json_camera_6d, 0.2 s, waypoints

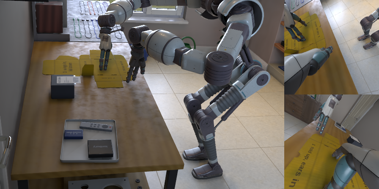R -218 -188 2085, -11 88 46, -4 45 -89, 119, tips 22 -12 151, 30 130 154, 6 130 154. L -10 -65 1809, 13 99 -3, 39 -8 -92, 35, tips 72 -128 91, 37 -177 119, 6 -190 126. Base. Camera 1633, 9 -87 -48
{"right": {"position": [-0.218, -0.188, 2.085], "rotation": [0.993, 0.114, 0.015, -0.038, 0.454, -0.890], "gripper": 0.119, "thumb": [0.022, -0.012, 0.151], "index": [0.030, 0.130, 0.154], "middle": [0.006, 0.130, 0.154]}, "left": {"position": [-0.010, -0.065, 1.809], "rotation": [0.910, -0.108, 0.402, 0.395, -0.077, -0.915], "gripper": 0.035, "thumb": [0.072, -0.128, 0.091], "index": [0.037, -0.177, 0.119], "middle": [0.006, -0.190, 0.126]}, "base": [0.000, 0.000, 0.000]}

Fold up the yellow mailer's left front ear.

{"right": {"position": [-0.220, -0.175, 2.093], "rotation": [0.995, 0.101, 0.009, -0.041, 0.479, -0.877], "gripper": 0.119, "thumb": [0.022, -0.008, 0.152], "index": [0.030, 0.130, 0.154], "middle": [0.003, 0.135, 0.155]}, "left": {"position": [-0.015, -0.065, 1.828], "rotation": [0.909, -0.118, 0.401, 0.394, -0.074, -0.916], "gripper": 0.035, "thumb": [0.072, -0.128, 0.091], "index": [0.038, -0.177, 0.119], "middle": [0.006, -0.190, 0.125]}, "base": [0.000, 0.000, 0.001]}
